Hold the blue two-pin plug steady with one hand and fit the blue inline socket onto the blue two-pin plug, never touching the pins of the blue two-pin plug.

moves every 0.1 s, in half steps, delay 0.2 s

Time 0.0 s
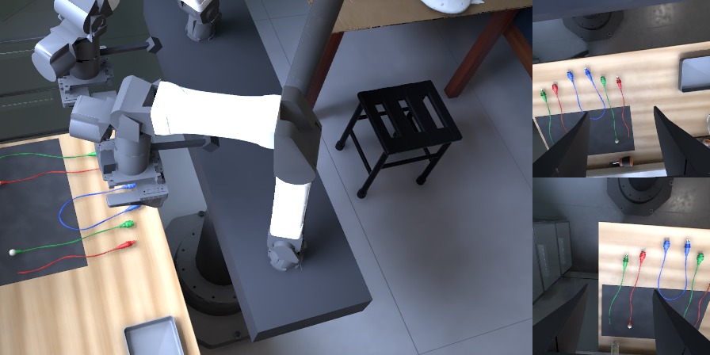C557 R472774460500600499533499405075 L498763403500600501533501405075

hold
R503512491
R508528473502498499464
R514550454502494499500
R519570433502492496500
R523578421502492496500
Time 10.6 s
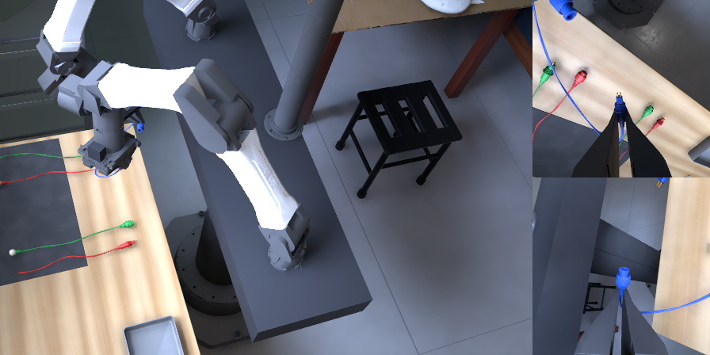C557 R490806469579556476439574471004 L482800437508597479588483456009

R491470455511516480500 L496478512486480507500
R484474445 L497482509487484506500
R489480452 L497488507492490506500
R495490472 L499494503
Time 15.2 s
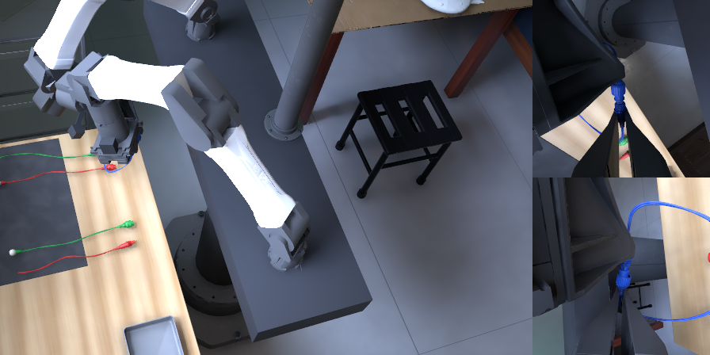C557 R489801458586547482452587497004 L487800449533594491594466492009

hold
hold
R415422352421548509500 L527444690583502496500
R414422351420548507500 L527444693585504500500
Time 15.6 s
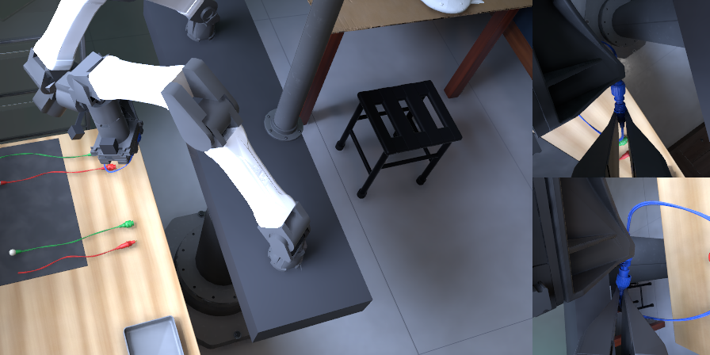C557 R489801458587547483452588498004 L487800449533594491594466491009

R413424349417550506500 L523444695586504501500
L523444698587504503500
R413424349418552508500
R412424352 L523442698588508500500
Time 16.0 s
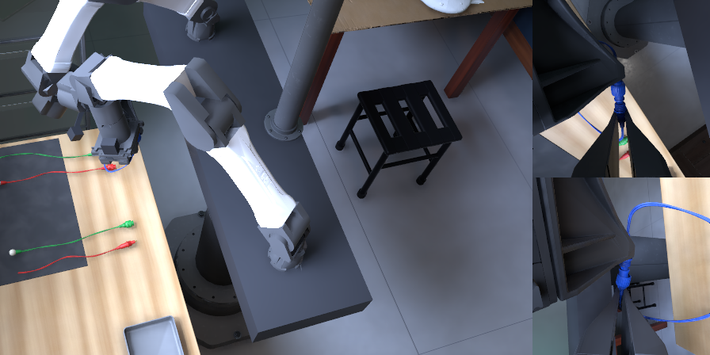C557 R489801458588544483455589497004 L487800449531595492595469492009

R412424352 L523442698587508499500
hold
R419428359425552511500 L525446692581508498500
R431440375434546509500 L522456665569506498500
R443456396447538508500 L516468632556504500500
R456468416459530507500 L512480601542504500500
R467480438469522507500 L509492569528502498500
R480490460481514504500 L508498536513502498500
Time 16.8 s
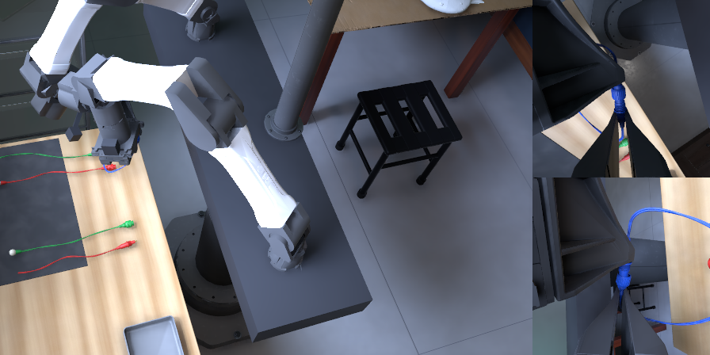C557 R489800457589543483456590495004 L486800448529595493595471492009

R492496481490506502500 L506504508502502499500
R500500493496502501500 L506508491496502498500
R504502502500498500500 L507508478491502497500
R507504514504494499500 L511510466485502496500
R513506523507490500500 L514510456479504495500
R513506523509490499500 L514510454
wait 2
R507502510502496499500 L513510474487502495500
R502500499497500499500 L511508488492502496525
R503500498497500499500 L510508490493502497500
L508508487493502497500
R501502502
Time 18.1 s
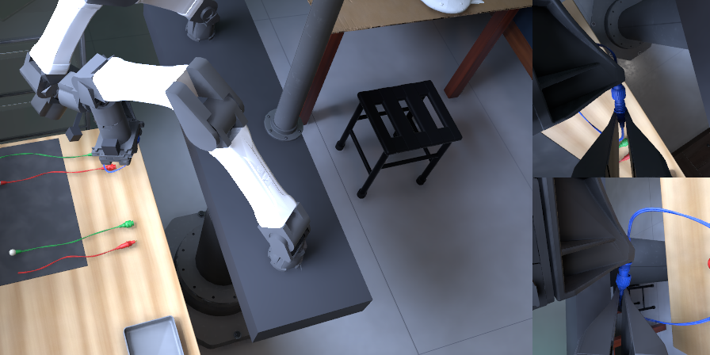C557 R489801458589543484456589495004 L486801447529595491595470492013

hold
hold
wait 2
L496484488
R500502500498498501500 L491462477
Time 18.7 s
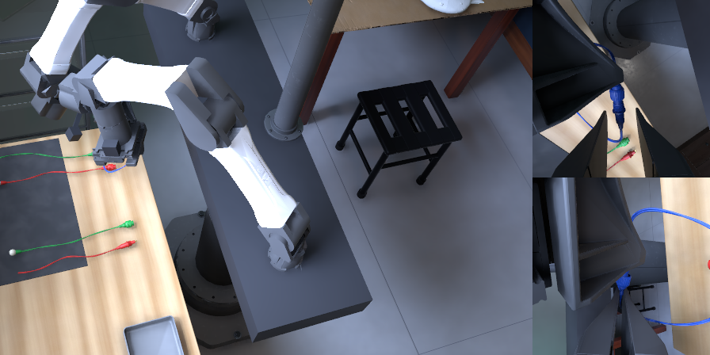C557 R489801458589543483456590495004 L487801446529595490595470492034

R502504499493494505500 L495460450
R502506499490488510500 L502466416
R503508498484480516500 L509468397501508502500
R502510496481474518500 L515466395505516504500
